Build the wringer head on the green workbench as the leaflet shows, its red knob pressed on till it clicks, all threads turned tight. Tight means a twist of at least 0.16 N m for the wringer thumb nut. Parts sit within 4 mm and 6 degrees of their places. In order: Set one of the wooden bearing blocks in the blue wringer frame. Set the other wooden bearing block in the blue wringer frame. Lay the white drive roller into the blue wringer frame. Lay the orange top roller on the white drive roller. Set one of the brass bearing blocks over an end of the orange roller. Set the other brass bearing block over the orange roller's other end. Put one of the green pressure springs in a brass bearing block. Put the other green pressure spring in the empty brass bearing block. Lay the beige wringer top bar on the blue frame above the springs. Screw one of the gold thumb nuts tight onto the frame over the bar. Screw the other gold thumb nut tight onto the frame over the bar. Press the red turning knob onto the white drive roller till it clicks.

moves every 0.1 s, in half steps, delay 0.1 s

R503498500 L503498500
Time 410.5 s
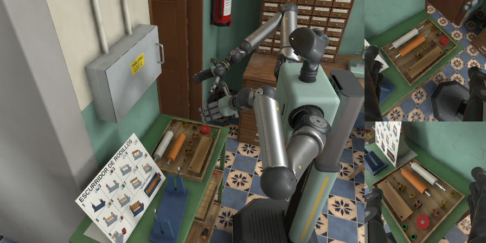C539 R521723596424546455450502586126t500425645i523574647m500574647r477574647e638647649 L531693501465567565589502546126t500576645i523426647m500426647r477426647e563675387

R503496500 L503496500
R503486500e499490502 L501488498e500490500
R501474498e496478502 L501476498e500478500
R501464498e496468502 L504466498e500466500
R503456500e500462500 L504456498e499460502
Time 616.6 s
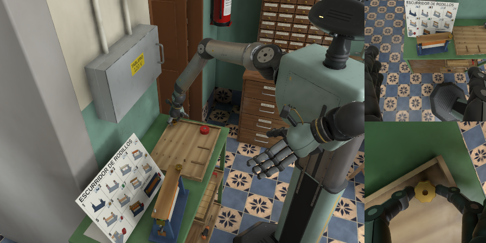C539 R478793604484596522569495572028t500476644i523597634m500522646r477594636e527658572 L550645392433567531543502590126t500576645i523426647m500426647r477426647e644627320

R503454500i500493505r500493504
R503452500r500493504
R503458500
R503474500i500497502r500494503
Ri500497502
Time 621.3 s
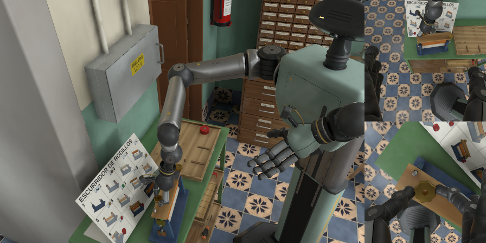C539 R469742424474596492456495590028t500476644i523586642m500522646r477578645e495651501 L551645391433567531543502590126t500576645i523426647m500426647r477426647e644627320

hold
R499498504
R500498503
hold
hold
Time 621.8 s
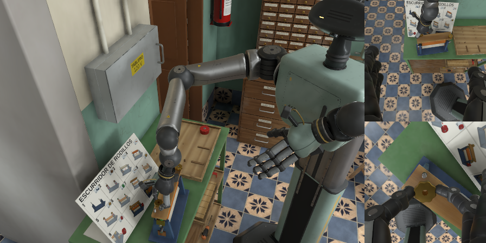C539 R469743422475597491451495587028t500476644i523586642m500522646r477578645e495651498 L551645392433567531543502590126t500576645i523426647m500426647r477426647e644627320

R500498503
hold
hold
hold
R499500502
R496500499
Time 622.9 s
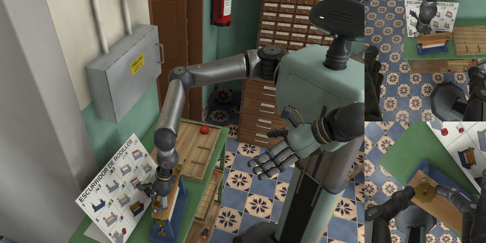C539 R467743421475597491451495587028t500476644i523586642m500522646r477578645e495652497 L551645391433567531543502590126t500576645i523426647m500426647r477426647e644627320

R492500497
R496504499
R500508503
R503510502
R500510503
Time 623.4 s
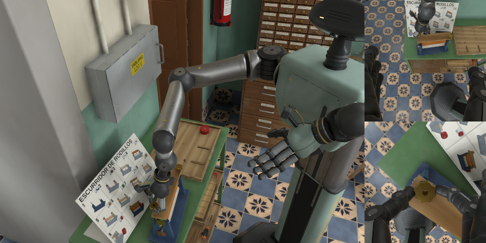C539 R465745420474596492451494587028t500476644i523586642m500522646r477578645e495652495 L551645391433567531543502590126t500576645i523426647m500426647r477426647e644627320

R500510503
R502510504
R502510504
R500510503
R500508503
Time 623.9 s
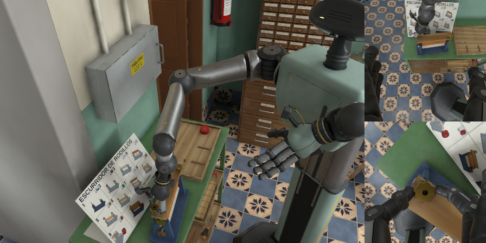C539 R465748420474596492451494587028t500476644i523586642m500522646r477578645e496654495 L551645391433567531543502590126t500576645i523426647m500426647r477426647e644627320

R500498503
hold
hold
R502498504
hold
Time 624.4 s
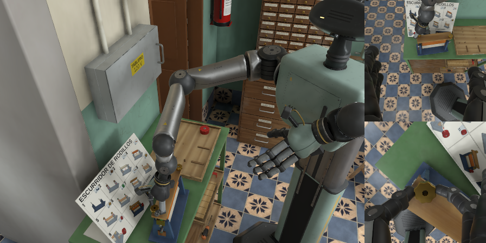C539 R465748419474596492451494587028t500476644i523586642m500522646r477578645e496654495 L551645391433567531543502590126t500576645i523426647m500426647r477426647e644627320

hold
Rm500485496
Rt500505499m500493499
Rt500499500m500499500
R499500504m500500499
Rt500499500m500501500
Rm500501500
Rt500499500m500502500
Rt500499500
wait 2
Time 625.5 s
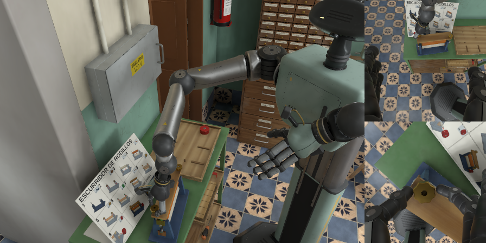C539 R465749420474596492451494587035t500472645i523586642m500525646r477578645e496654495 L551645391433567531543502590126t500576645i523426647m500426647r477426647e644627320

Rt500499499
R500498503501500491500
R499498502504498483500
R497496500507498480500
R499498502509498477500t500501500
R500498500507498476500i500503498m500501500r500504498
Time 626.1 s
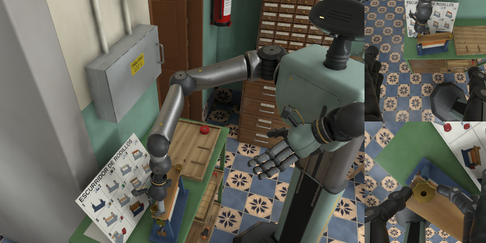C539 R465749420484599494450497586036t500471644i523586642m500525646r477578645e496654491 L551645391433567531543502590126t500576645i523426647m500426647r477426647e644627320

R500498500506498477500t500499501i500510493r500516491e511488439
R500498503506492485500t500502501i500516487m500497500r500524484
R500496503502480494500t500503501e505480469
R504498505501482498500t500504501m500496501
Rt500504500i500504497m500496500
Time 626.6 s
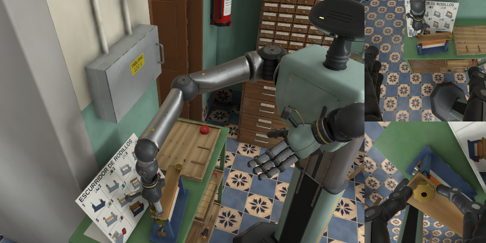C539 R465749420501600500443501582033t500472645i523599632m500523646r477598633e498651481 L551645391433567531543502590126t500576645i523426647m500426647r477426647e644627320

R502500504t500502499m500498499
Rt500510496i500497503m500485494r500497503
Rt500519493i500494505m500473488r500494505
Rt500523491i500494505m500468485
R502498504499514502500i500494505r500494505e499496494
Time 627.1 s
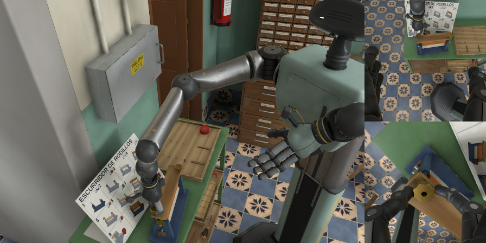C539 R465749420501600500440500580028t500475644i523600631m500520645r477600632e498650480 L551645391433567531543502590126t500576645i523426647m500426647r477426647e644627320

R502498504500554500500t500523491i500494505r500494505
R502496504500590500500i500494505r500493505e500508493
R500498503500606500500i500493505e502504494
R500498503500608500500e501498491
R500496503500608500500i500497502m500469485r500495503
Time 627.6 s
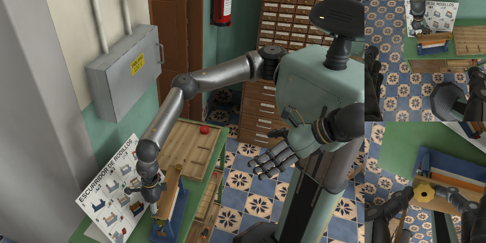C539 R465749420501600500493500600027t500475644i523592638m500520645r477590639e498650481 L551645391433567531543502590126t500576645i523426647m500426647r477426647e644627320

R500496503500608500500e502502494
R499498502500608500500i500498501m500468485r500495503e503502492
R499496502500608500500e501502491
R500496503500610500500e502498494
R498498503500608500500t500521492i500497502m500467484r500498501e503496492
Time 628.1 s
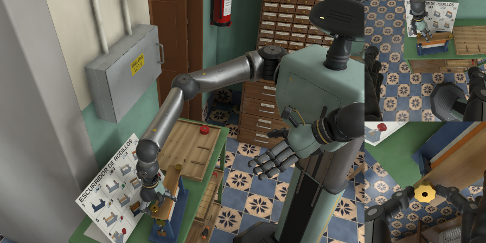C539 R465749420501600500582500557027t500476644i523587641m500521646r477585642e498650481 L551645391433567531543502590126t500576645i523426647m500426647r477426647e644627320

R498496503500608500500
R498496503500608500500e502506494
R498498503500610500500i500499500r500498501e501498491
R498496503500608500500e500498490
R499496504500610500500e500500493
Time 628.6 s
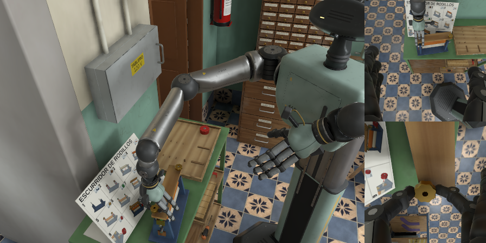C539 R465749419501600500592499460026t500477644i523584643m500521646r477583643e498650481 L551645391433567531543502590126t500576645i523426647m500426647r477426647e644627320

R499496504500610500500i500498501m500467484
R498496506500608500500i500496502r500499500e500502493
R498496506501608498500e503494492
R498496506503608500500e504498488
R499496504502608501500i500498501r500497501e501502491
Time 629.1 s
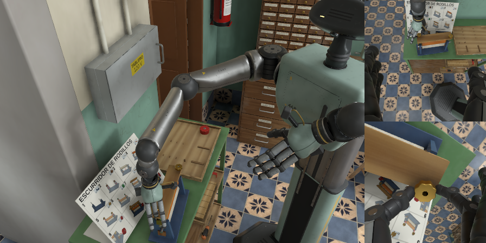C539 R465749419501600499513499401026t500477644i523581644m500521646r477580644e498650481 L551645391433567531543502590126t500576645i523426647m500426647r477426647e645627320

R498496506502608501500e503500492
R498496506500608500500e502504494
R498496506500610500500e502500494
R498496506500608500500
R499496504501608498500
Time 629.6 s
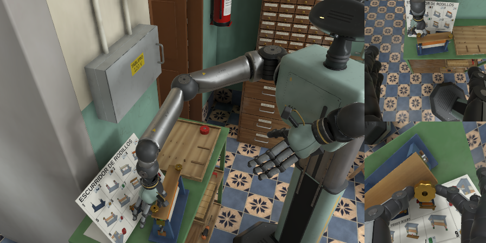C539 R465749419500600500422500437027t500476644i523580645m500521646r477578645e498650481 L551645391433567531543501590126t500576645i523426647m500426647r477426647e644627320

R498496506501600498500
R501496506500572500500e502510497
R501496506500546500500t500514495m500478491
R501496506500522500500t500504499m500494499
Rt500499500m500501500
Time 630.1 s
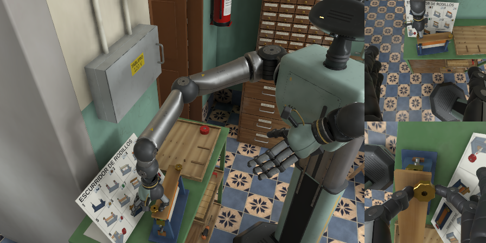C539 R465749419501600500400501509027t500476644i523580645m500520646r477578645e499654481 L551645391433567531543501590126t500576645i523426647m500426647r477426647e645627320

R501496506500496500500
R501498506500478500500m500501500
R502498504500440500500t500500499
R503498502500410500500t500498500m500503500
R502498501499398502500e499478487
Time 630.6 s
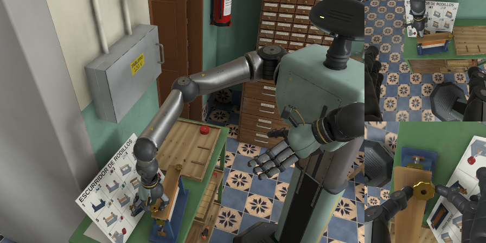C539 R465749420501600500400501490031t500473645i523580645m500522646r477578645e499653481 L551645391433567531543502590126t500576645i523426647m500426647r477426647e645627320

R502498501497396500500t500498500
R503498502500396500500t500499500i500507496m500502500r500507497
R505500503500396500500i500513492m500502500r500514492
R503498502498396499500i500514492m500502500r500514492e503480485
R502498504500398500500i500513491r500513491
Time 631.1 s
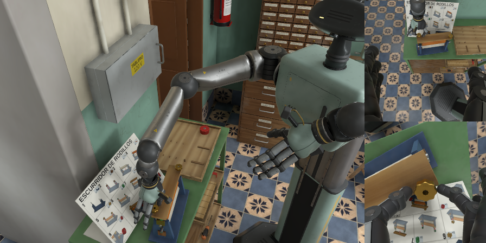C539 R465749420500600500453500412037t500471645i523585642m500526646r477584642e498648480 L551645391433567531543502590126t500576645i523426647m500426647r477426647e644627320

R502498504499396502500i500511492m500501500r500511492
R503500502497396500500i500505496r500509493e502476487
R500498503498396499500i500507494e504484483
R500498503500398500500i500504496r500504497e503498485
R502500504499398502500
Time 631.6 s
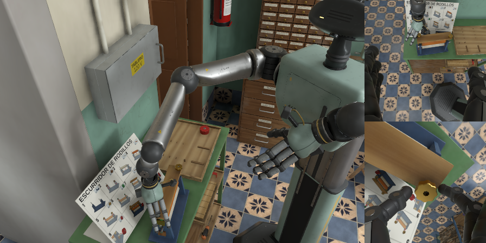C539 R465749420501600500547499412038t500471645i523600632m500527646r477600631e499641478 L551645391433567531543502590126t500576645i523426647m500426647r477426647e644627320

R503498502499396502500e500498493
R502498504499396502500i500501499e501504496
R502498504498398499500e502508494
R500498503500396500500e503506490
R502500501499396502500e500506493
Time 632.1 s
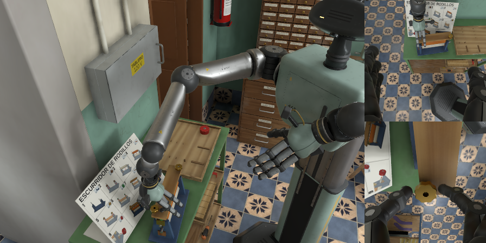C539 R465749420501600500599499489038t500471645i523602629m500527646r477603629e499641478 L551645391433567531543502590126t500576645i523426647m500426647r477426647e644627320

R500500503499398502500e499504494
R502498504498398499500e499506494
R503498502498396499500e500506493
R502498504499396502500e501504496
R500498503499396502500e500504493
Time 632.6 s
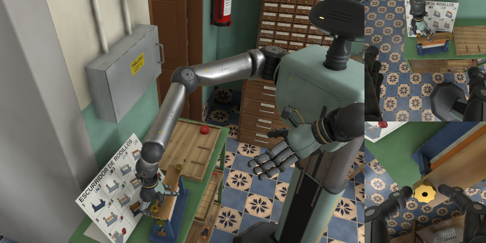C539 R465749420501600500564499577038t500471645i523602629m500527646r477603629e499641477 L551645391433567531543502590126t500576645i523426647m500426647r477426647e644627320

R500498503499396502500
R502498501497396500500e501502496
R503498502498396499500e503510495
R504500505500398500500e500508493
R500498503499406502500t500502500m500498500
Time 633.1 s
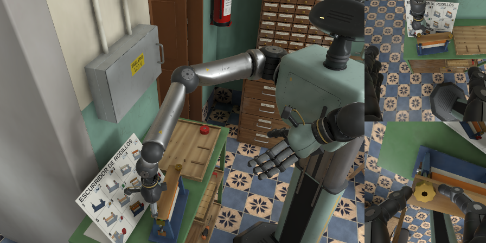C539 R465749420501600500472500596038t500471645i523602629m500527646r477603629e499641478 L551645391433567531543502590126t500576645i523426647m500426647r477426647e644627320

R500498503499434502500t500504500m500495500e503498492
R503498502500464500500
R502500504500486500500t500504500m500495500
R500498503t500501500m500497500
Rt500509497i500497503m500486495r500498502
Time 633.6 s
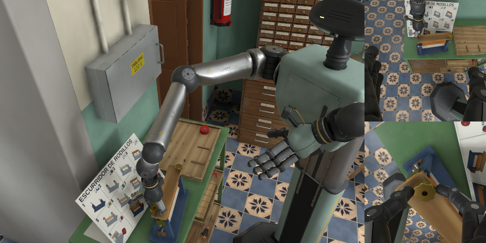C539 R465749420501600500427500568031t500474645i523602629m500523647r477603629e499640477 L551645391433567531543502590126t500576645i523426647m500426647r477426647e644627320

Rt500518494i500494505m500474489r500495504
R500498503500512500500t500523491i500494505m500467484r500494505
R500498503500552500500i500494505m500469485r500494505
R500496503500588500500t500523491i500494505m500468485r500494505
R499496502500602500500i500493505r500494505
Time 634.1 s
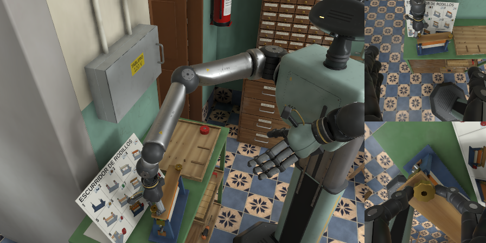C539 R465749420501600500439500579027t500475644i523597634m500520646r477597634e499641477 L551645391433567531543502590126t500576645i523426647m500426647r477426647e644627320

R499496502500606500500i500493505r500493505
R499496502500606500500
R498496503500606500500i500495503
R498496503500604500500r500498501
R498496503502604501500
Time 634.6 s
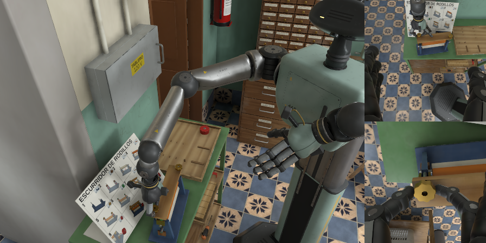C539 R465749419501600500532500595027t500476644i523588640m500521646r477589640e498648480 L551645391433567531543502590126t500576645i523426647m500426647r477426647e644627320

R497496505502606501500i500497502m500467484r500497502e503514495
R497496505500606500500i500497502r500496502e502498494
R498496506500606500500
R498496506500604500500i500500499r500498501e500498493
R498496506500606500500i500501499r500497501
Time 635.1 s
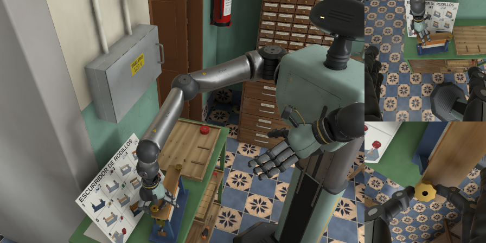C539 R465749419500600500596500527027t500476644i523583643m500521646r477584643e498651480 L551645391433567531543501590126t500576645i523426647m500426647r477426647e645627320

R498496506500606500500i500500499e500502493
R500496507501606498500i500497502r500497501e503500490
R500496507501606498500i500496502r500496501e503500492
R500496507500606500500e499500494
R500496507502604501500
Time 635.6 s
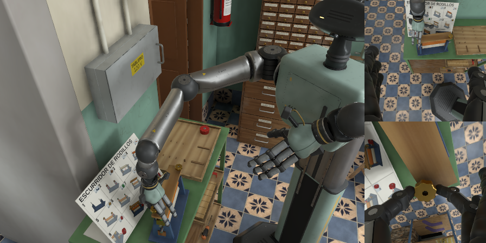C539 R465749419501600500576499434027t500477644i523581644m500521646r477580644e498651480 L551645391433567531543501590126t500576645i523426647m500426647r477426647e644627320

R501496506500604500500e502500494
R501496506500606500500i500498500r500500501
R501496506501606498500e504498491
R503496507501606498500e501496488
R502496504500604500500e500498493
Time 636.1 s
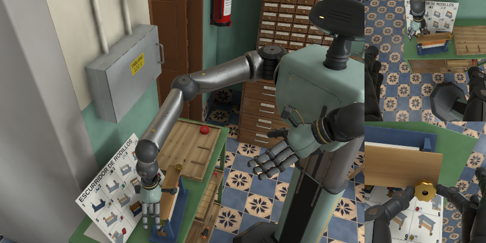C539 R465749419501600500487500401027t500477644i523578645m500521646r477578645e498651481 L551645391433567531543502590126t500576645i523426647m500426647r477426647e644627320

R502496504500602500500
R502494504500604500500e502502494
R502496504501604498500
R502496501501604498500e505510489
R500494503500596500500
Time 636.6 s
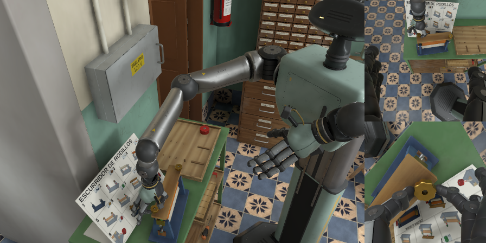C539 R465749420501600500411500455027t500477644i523577645m500521646r477578645e498651481 L551645391433567531543502590126t500576645i523426647m500426647r477426647e644627320

R500494503500570500500
R499494502500544500500t500515495m500477491
R499496502500522500500t500504499m500494499
Rt500500499m500501500
R502496501500496500500t500500499
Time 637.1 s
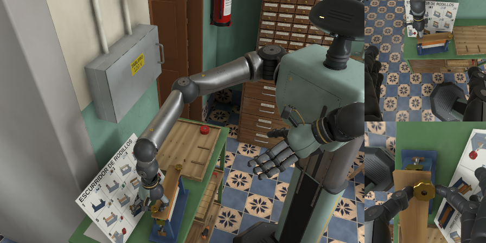C539 R465749420501600500401501511028t500475645i523577645m500521646r477578645e499654481 L551645391433567531543502590126t500576645i523426647m500426647r477426647e644627320

R502496501500478500500m500501500
R502498501499440502500t500501500m500501500
R502498504499410502500t500498500i500503499m500504500r500503499
R503498507500398500500e501478491
R502498504498396499500t500498500r500502499
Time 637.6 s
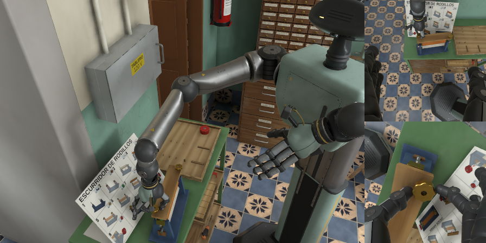C539 R465749420500600500404500472033t500473645i523578645m500523647r477579645e498652481 L551645391433567531543501590126t500576645i523426647m500426647r477426647e644627320

R503498502500396500500i500508496m500502500r500508495
R503500502500398500500i500515491r500512493e506478485
R503498502500396500500i500516490r500514492
R502498504499396502500i500514490r500512491
R503498502497396500500
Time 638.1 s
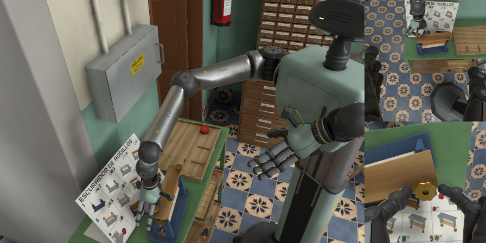C539 R465749420500600500471500404038t500471645i523592637m500527647r477592638e499646479 L551645391433567531543502590126t500576645i523426647m500426647r477426647e644628320

R502500504498398499500i500506495r500505496
R502500504500396500500r500504496
R500498503499398502500r500505496e501498491
R500498503499398502500r500505495
R502500504500398500500e503504490
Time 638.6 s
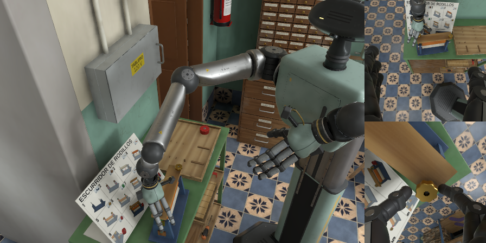C539 R465749420500600500563500422038t500471645i523602630m500527647r477598633e499641478 L551645391433567531543502590126t500576645i523426647m500426647r477426647e644627320

R503498502500396500500r500502498e501508491
R503498502498396499500r500504496e499510494
R500498503497398500500r500504496e500504497
R500498503499396502500e500502493
R502498504499396502500r500504496
